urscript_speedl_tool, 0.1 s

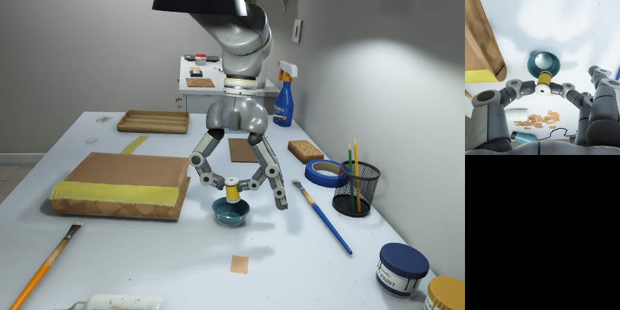R 17 319 538, -3 98 -21, 99 0 -12, 19, tips 0 -24 158, 30 95 176, 0 19 160, -30 96 176. Camera 1157, 3 42 91, 100 -6 0

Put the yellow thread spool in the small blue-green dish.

speedl(in_tool([0.014, 0.007, 0.075, 0.00, 0.00, 0.00]), a=5)
rq_move(248)
set_thumb([0.000, 0.000, 0.000])
set_index([0.000, 0.000, 0.000])
set_middle([0.000, 0.000, 0.000])
set_ring([0.000, 0.000, 0.000])
